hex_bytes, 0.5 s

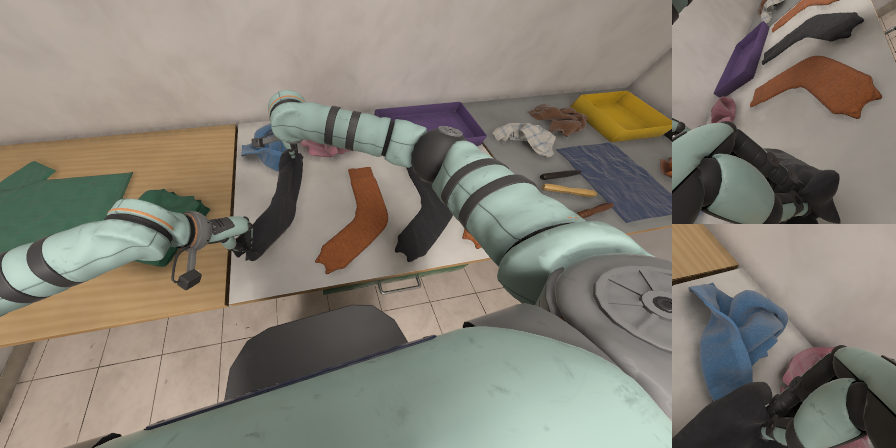R -112 451 494, 1 100 0, -18 0 98, 0, tips 12 32 104, 18 41 105, 4 39 104. L -185 451 207, 0 100 0, -68 0 -73, 0, tips 13 -31 105, 18 -41 105, 4 -38 104. Base. Head -15 55. Camera 1397, 2 86 50, 100 -2 0

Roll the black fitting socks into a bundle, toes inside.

7F37FE79C800800800FFF8008008008008008008008008007FF80179C800800800FED800800800800800800800800800800800800800800
